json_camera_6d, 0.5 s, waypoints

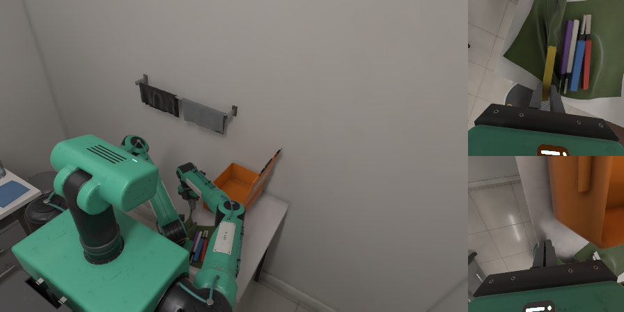R -202 248 1344, 5 85 52, 88 21 -43, 2. L -221 401 1125, -5 63 77, 96 24 -13, 16. Base. Camera 1063, 10 -79 -61
{"right": {"position": [-0.202, 0.248, 1.344], "rotation": [0.475, -0.480, 0.737, 0.878, 0.207, -0.432], "gripper": 0.002}, "left": {"position": [-0.221, 0.401, 1.125], "rotation": [0.266, -0.737, 0.621, 0.963, 0.238, -0.129], "gripper": 0.016}, "base": [0.000, 0.000, 0.000]}

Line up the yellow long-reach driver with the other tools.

{"right": {"position": [-0.201, 0.239, 1.353], "rotation": [0.480, -0.505, 0.717, 0.875, 0.223, -0.429], "gripper": 0.000}, "left": {"position": [-0.221, 0.405, 1.118], "rotation": [0.278, -0.716, 0.640, 0.959, 0.242, -0.147], "gripper": 0.009}, "base": [0.000, 0.000, 0.000]}
